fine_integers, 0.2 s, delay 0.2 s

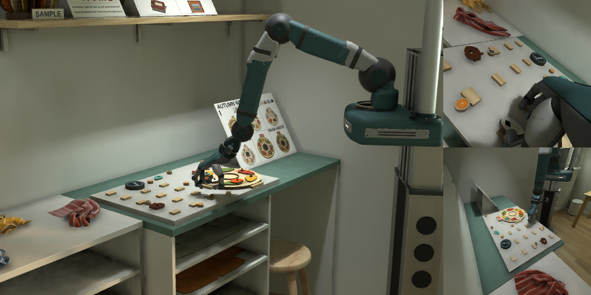R 599 4 48, 1 23 -97, 94 -34 -7, 24, tips 16 19 106, 16 74 108, 6 44 74. Base. Camera 355 1946 676, 10 -97 -24, -99 -10 0
59914,403,4806,-24238,-16834,-2019,2450,1633,1930,10633,1635,7386,10790,596,4374,7396,0,0,0

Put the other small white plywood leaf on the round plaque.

59766,397,2180,-23316,-16606,449,2478,1636,1903,10693,1634,7398,10796,597,4373,7358,0,0,-1
